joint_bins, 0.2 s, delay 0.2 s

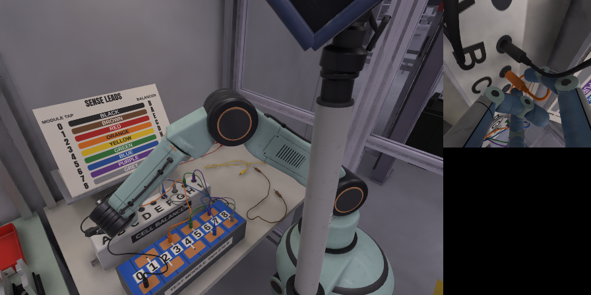R joints -59 44 88 -65 60 135, 435 417 131, 65 -29 -70, 57 -42 71, 28, tips 0 28 101, 17 9 147, -17 9 146. Torso joints 279. Base. Camera -166 573 742, 61 -58 -54, -68 -73 3

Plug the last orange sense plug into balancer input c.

128 127 128 128 128 128 50 128 128 128 128 128 128 128 128 128 128 128 128 128
